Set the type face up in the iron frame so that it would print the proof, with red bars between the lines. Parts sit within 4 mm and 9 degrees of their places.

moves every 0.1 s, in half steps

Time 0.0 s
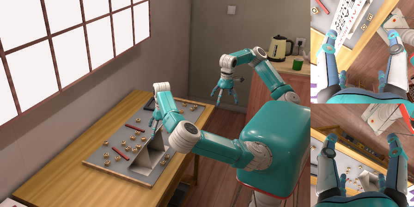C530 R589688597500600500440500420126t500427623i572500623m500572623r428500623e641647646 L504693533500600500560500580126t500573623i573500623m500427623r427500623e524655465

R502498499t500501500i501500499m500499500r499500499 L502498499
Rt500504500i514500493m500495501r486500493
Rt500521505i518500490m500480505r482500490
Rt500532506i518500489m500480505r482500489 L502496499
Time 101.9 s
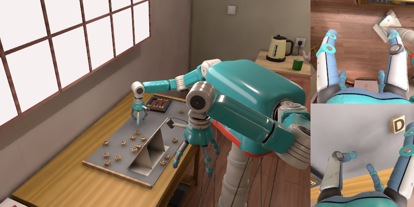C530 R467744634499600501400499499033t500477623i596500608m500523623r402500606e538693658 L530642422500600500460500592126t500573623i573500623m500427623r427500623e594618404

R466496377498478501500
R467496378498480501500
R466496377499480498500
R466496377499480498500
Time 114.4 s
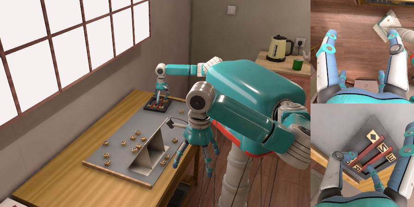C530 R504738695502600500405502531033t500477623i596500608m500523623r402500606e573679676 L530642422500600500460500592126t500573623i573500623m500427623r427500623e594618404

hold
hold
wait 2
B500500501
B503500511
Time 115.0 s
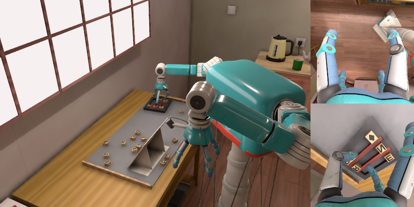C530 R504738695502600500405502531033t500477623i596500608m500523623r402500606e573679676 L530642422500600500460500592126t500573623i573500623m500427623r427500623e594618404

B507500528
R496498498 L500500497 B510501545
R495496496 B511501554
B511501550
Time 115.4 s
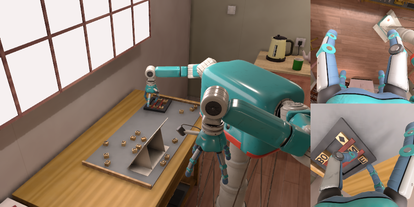C530 R483738681502600500402501520033t500477623i596500608m500523623r402500606e554679670 L540642413500600501450500587126t500573623i573500623m500427623r427500623e606618403

L501496502 B509503535
R501500502 B504504516
R504498503 L498498501
hold
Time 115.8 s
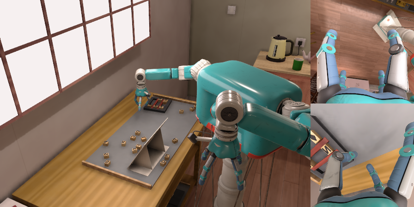C530 R472738672502600500401502513033t500477623i596500608m500523623r402500606e543679666 L546643408500600501445500583126t500573623i573500623m500427623r427500623e612618403

hold
hold
R499490498 B500500500
R500482500
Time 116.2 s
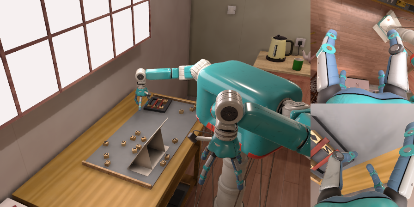C530 R472737672502600500401502513033t500477623i596500608m500523623r402500606e543678666 L546642408500600501445500583126t500573623i573500623m500427623r427500623e612618403

R499484494500494500500
R494490483500482500500
R481496456500458500500
R470500428498434501500
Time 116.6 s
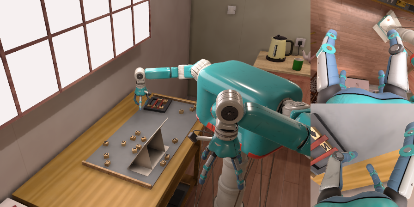C530 R470735667502600500400502497033t500477623i596500608m500523623r402500606e542677666 L546642409500600501445500583126t500573623i573500623m500427623r427500623e612618403

R464504409498418501500
R459504400498410501500
R458504396498406501500
R458504396498406501500
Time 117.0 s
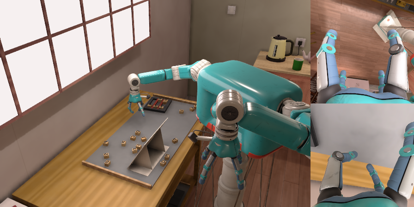C530 R461737646501600500424501436033t500477623i596500608m500523623r402500606e531677664 L546642409500600501445500583126t500573623i573500623m500427623r427500623e612618403

R458504398498406501500
R458504398498406501500
R458504398498406501500
R458504398498408501500
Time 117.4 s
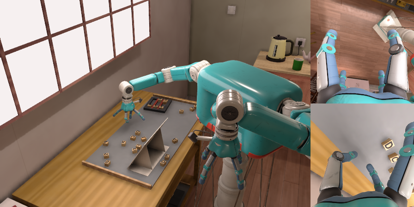C530 R452738623501600500485501401033t500477623i596500608m500523623r402500606e516677656 L546642409500600501445500583126t500573623i573500623m500427623r427500623e612618403

R458504398498408501500
R460504397498406501500
R460504397498406501500
R458504398498404501500
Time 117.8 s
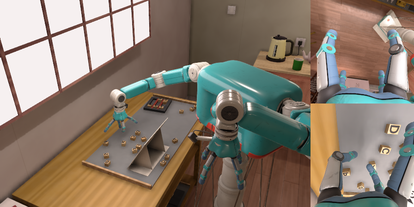C530 R443740601501600501553500415033t500477623i596500608m500523623r402500606e501680642 L546642409500600501445500583126t500573623i573500623m500427623r427500623e612618403

R458504398498404501500
R460504397496406502500
R459504395496406502500
R458504398499408503500
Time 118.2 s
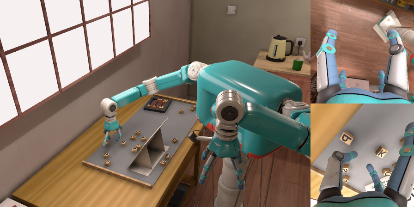C530 R433741578501600500596499472033t500477623i596500608m500523623r402500606e489681623 L546642409500600501445500583126t500573623i573500623m500427623r427500623e612618403

R462502405499412503500
R469502420499424503500
R480500448499450503500
R492498473500472500500
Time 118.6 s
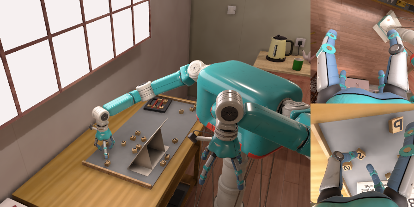C530 R426742561500600500597500526033t500477623i596500608m500523623r402500606e483679605 L546642408500600501445500583126t500573623i573500623m500427623r427500623e612618403

R498498490
hold
hold
hold
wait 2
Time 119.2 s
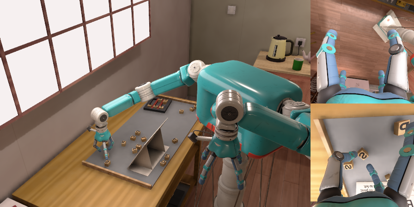C530 R425742559501600500595499530033t500477623i596500608m500523623r402500606e482679603 L546642409500600501445500583126t500573623i573500623m500427623r427500623e612618403

hold
R502496504
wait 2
R503498501
hold
R503502501
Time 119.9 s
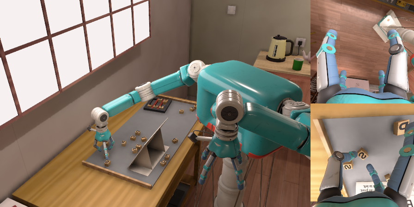C530 R426742559501600500595499530033t500477623i596500608m500523623r402500606e482679603 L546642409500600501445500583126t500573623i573500623m500427623r427500623e612618403

R504508500498498501500
R506516499
R506524499499498503500
R506528499501498502500
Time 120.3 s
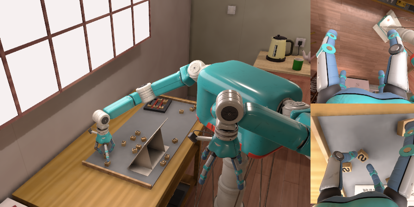C530 R426746559500600500595500531033t500477623i596500608m500523623r402500606e483681604 L546642409500600501445500583126t500573623i573500623m500427623r427500623e612618403

R504524500
R503514501
R501508502
hold
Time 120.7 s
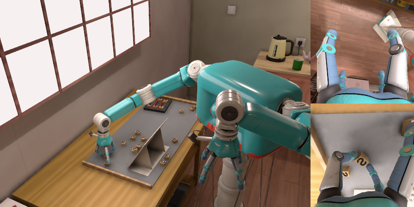C530 R427751559500600500595500532033t500477623i596500608m500523623r402500606e484683602 L546642409500600501445500583126t500573623i573500623m500427623r427500623e612618403

R502498499
hold
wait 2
Rt500505500m500493500
hold
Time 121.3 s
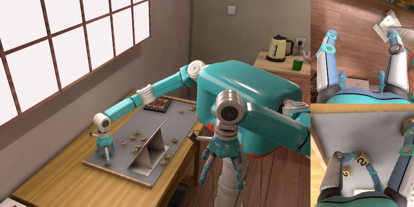C530 R427751559499600500595501532028t500479623i596500608m500520623r402500606e484683602 L546642409500600501445500583126t500573623i573500623m500427623r427500623e612618403

hold
Rm500497500
Rt500502500m500496500
Rt500503499m500494499
Rt500504499m500493498
Rt500505498m500492497
Rt500506498m500491496
Rt500506497m500491495
hold
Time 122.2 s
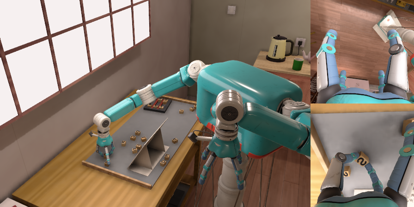C530 R427751559499600500595501532022t500481624i596500608m500517623r402500606e484683602 L546642409500600501445500583126t500573623i573500623m500427623r427500623e612618403

hold
R501490502
R501480502
R502462504500502500500
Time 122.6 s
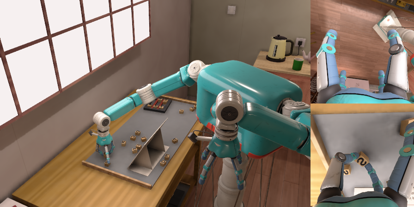C530 R427748559500600500595500532022t500481623i596500608m500517623r402500606e484682603 L546642409500600501445500583126t500573623i573500623m500427623r427500623e612618403

R505452511500508500500
R515460533500526500500
R526476561500548500500
R537490588499570503500
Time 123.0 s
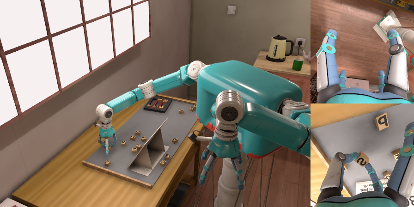C530 R431741569499600500600501505022t500481623i596500608m500517623r402500606e485680613 L546642408500600501445500583126t500573623i573500623m500427623r427500623e612618403

R547496608499584503500e550512607
R550496616499592503500
R550496616499594503500
R550498616498594501500
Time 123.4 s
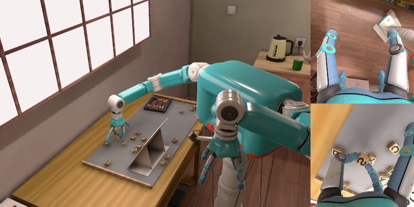C530 R440741591496600501585504448022t500481623i596500608m500517623r402500606e498681637 L546642409500600501445500583126t500573623i573500623m500427623r427500623e612618403

R550498616498594501500
R550498616496594502500
R550500616497594504500e580486571
R553500617497594504500e585488562
